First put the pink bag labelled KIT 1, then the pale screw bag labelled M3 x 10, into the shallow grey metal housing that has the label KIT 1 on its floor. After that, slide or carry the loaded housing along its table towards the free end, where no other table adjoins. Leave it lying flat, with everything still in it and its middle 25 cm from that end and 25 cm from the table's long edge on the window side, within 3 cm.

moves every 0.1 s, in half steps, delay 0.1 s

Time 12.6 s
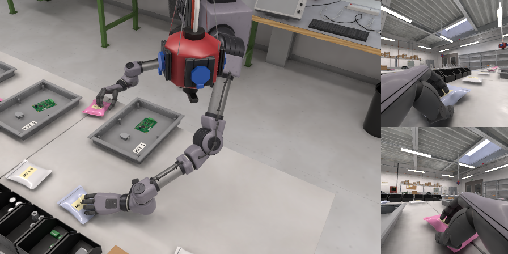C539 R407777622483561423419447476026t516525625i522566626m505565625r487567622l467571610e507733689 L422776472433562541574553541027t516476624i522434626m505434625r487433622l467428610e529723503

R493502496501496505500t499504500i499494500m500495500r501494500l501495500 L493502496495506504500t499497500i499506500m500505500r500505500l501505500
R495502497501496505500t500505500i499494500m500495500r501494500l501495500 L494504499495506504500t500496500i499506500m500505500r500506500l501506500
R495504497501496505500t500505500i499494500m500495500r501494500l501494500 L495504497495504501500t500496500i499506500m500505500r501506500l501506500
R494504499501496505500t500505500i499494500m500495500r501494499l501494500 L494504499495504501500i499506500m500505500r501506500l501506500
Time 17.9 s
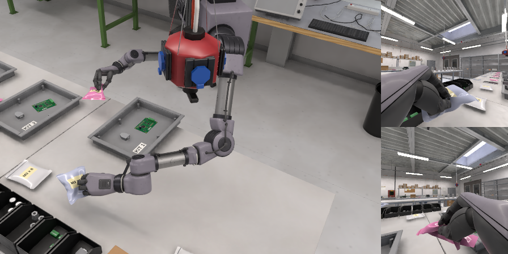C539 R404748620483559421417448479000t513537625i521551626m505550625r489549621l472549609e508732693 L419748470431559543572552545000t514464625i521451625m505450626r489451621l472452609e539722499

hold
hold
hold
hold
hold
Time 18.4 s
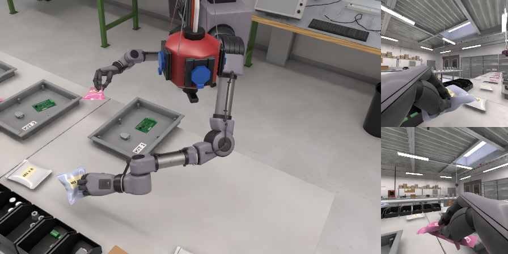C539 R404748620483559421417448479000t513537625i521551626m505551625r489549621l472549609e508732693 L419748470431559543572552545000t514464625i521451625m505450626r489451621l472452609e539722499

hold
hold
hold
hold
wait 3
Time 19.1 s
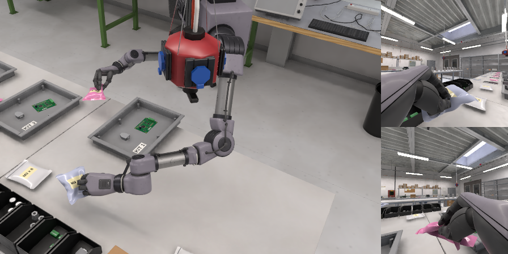C539 R404748620483559421417448479000t513537625i521551626m505551625r489549621l472549609e508732693 L419748470431559543572552545000t514464625i521451625m505450626r489451621l472452609e539722499

hold
hold
hold
hold
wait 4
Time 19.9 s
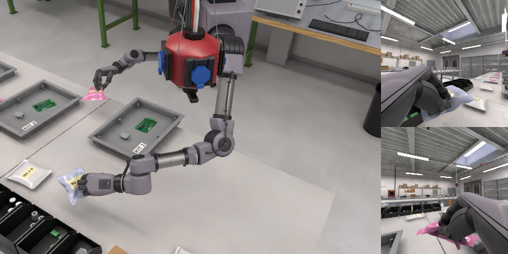C539 R404748620483559421417448479000t513537624i521551626m505551625r489549621l472549609e508732693 L419748470431559543572552545000t514464625i521451625m505450626r489451621l472452609e539722499

hold
hold
hold
hold
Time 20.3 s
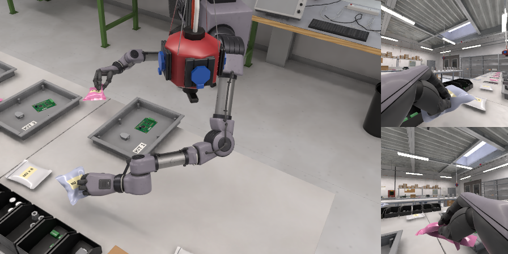C539 R404748620483559421417448479000t513537625i521551626m505550625r489549621l472549609e508732693 L419748470431559543572552545000t514464625i521451625m505450626r489451621l472452609e539722499

hold
hold
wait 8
R516500496500494500500 L503500511500502500500
R537500490500486500500 L509500524500504500500
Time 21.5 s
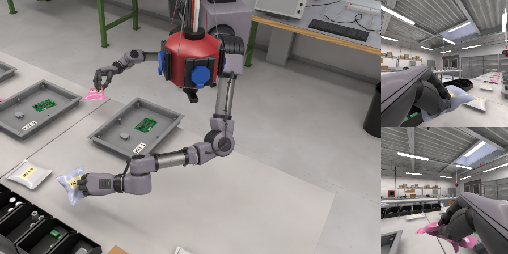C539 R404748620483559421417448479000t514537625i521551626m505550625r489549621l472549609e508732693 L419748471431559543572552545000t514464625i521451625m505450626r489451621l472452609e539722499

R559500484500476500500 L515502542500506500500
R576500478500470500500 L518502551500508500500
R587498476502466501500 L521500562500510500500
R594498473503464499500 L523498570500512500500
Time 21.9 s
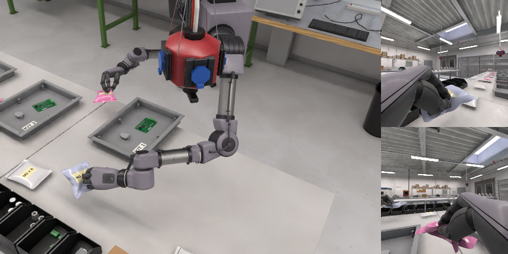C539 R415748617495559419421448467000t514537625i521551626m505550625r489549621l472549609e511730697 L421748478433559545574552542000t514464625i521451625m505450626r489451621l472452609e544723501

R594498473501462498500 L525498574500512500500
R592498472500462500500 L524498573500512500500
R594498473500462500500 L524500573500512500500
R595498471500462500500 L525500574500514500500
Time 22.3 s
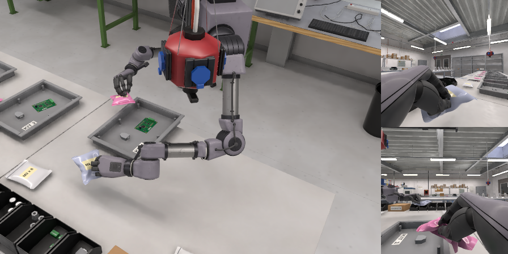C539 R438748610518560422434448445000t514537625i521551626m505550625r489549621l472549609e516728700 L427748495437559551578552535000t514464625i521451625m505450626r489451621l472452609e551726506

R592500472501462498500 L525500574501514498500
R590502471500462500500 L524498573500512500500
R581518474502466501500 L522498572500512500500
R572536478502470501500 L524500573500512500500
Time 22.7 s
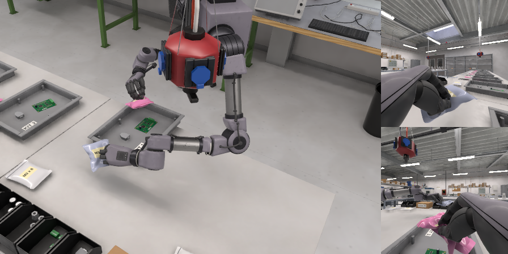C539 R458748605537560429450448430000t513537625i521551626m505551625r489549621l472549609e522730694 L432748511442559556581552528000t514464625i521451625m505450626r489451621l472452609e557729513

R553554483503476502500 L525500574500514500500
R531566491502484504500 L525498571500514500500
R514568497502492504500 L520498564500512500500
R505564499502496504500 L516500554501508498500
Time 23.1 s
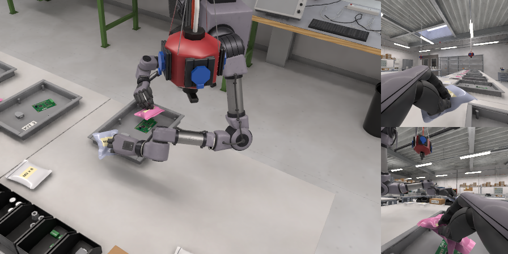C539 R468760602545562436462448423000t513537625i521551626m505551625r489549621l472549609e527734682 L438747526448560561583552521000t514464625i521451625m505450626r489451621l472452609e561732522

R501554498502498504500 L513500541501506498500
R498544499502498504500 L508498529500506500500
R498524499 L503500514
R500508500
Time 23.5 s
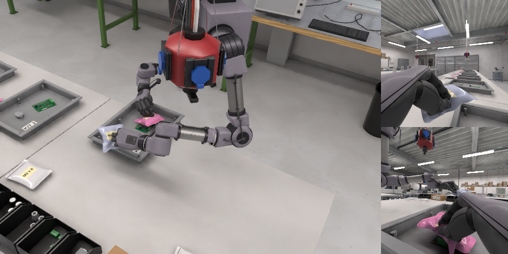C539 R468771602545564437465448422000t513537625i521551626m505551625r489549621l472549609e527735678 L440747534450560563584552517000t514464625i521451625m505450626r489451621l472452609e562734529

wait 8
Rt503514496
hold
hold
hold
hold
hold
R500500500501502498500t503512496i499492497m500497498r500501500l499502500 L503500507
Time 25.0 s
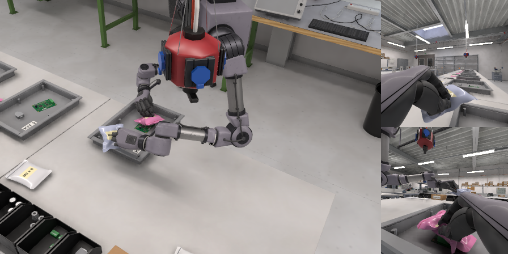C539 R468771602545564438465448422000t513538625i521551626m505551626r489549621l472549609e526735678 L440748534451560563584552517000t514464625i521451625m505450626r489451621l472452609e562734529

R500500500503504495500t503500498i500504500m500508500r499510502l498508501 L507498516500502500500
R500498500507508492500t502484500i502520501m500520501r498520502l495523502 L509500527500504500500
R500498500507510492500t502477500i502524500m500523500r498523501l495525501 L512500535500506500500
R500498500505510491500t500479500i502518499m500515499r498521499 L514500543500508500500
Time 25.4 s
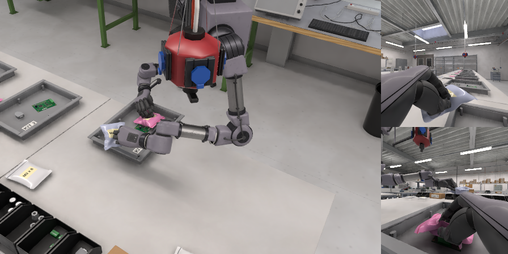C539 R468771602545564438461451422009t515535624i521557626m505560626r488559623l469559610e528735678 L441747537451560564584552516000t514464625i521451625m505450626r489451621l472452609e563735531

R500498500505508491500t500489500i501511499m500510499 L516498552500508500500
R500498500504506493500l499505499 L518500555500510500500
R501498503505506496500l499504499 L520500556500510500500
R501490514502504497500 L520502556501510498500
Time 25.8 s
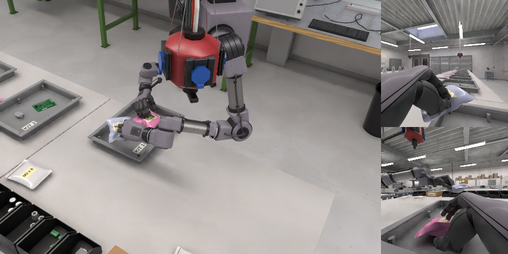C539 R468770602545564438453457423049t515514624i523578626m505579625r486580622l465578610e530734677 L445747549456560567585552510000t514464625i521451625m505450626r489451621l472452609e564736541

R501478529501502498500 L518504555500510500500
R503464542 L515512556500510500500
R502448543498500499500 L516520552498508499500
R496424537495498497500 L515532542498508499500
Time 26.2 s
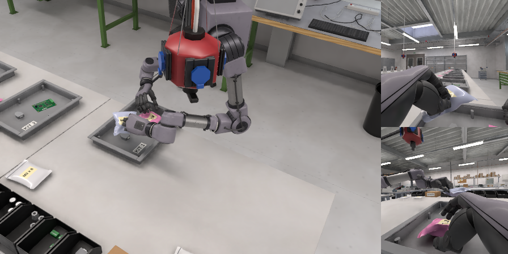C539 R469765608544564438452459423050t515514625i523579626m505579625r486580622l465580609e531731686 L449749560460560569586552504000t514464625i521451625m505450626r489451621l472452609e564737554

R485410533490498497500 L511540532497508501500
R455422531492498498500 L506546520496506500500
R424444536494498499500 L503550514
R401462540 L500550507496502500500
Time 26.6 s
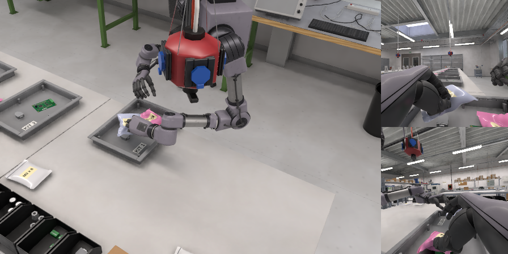C539 R463748615546561436452456424050t515514625i523579626m505579625r486580622l465580609e521723707 L452758566464562569586551499000t514464625i521451625m505450626r489451621l472452609e564736561

R395474542497500498500 L499548502496502500500
R397480538 L499544497
R407482535 L499536497498502499500
R427486528 L501526498
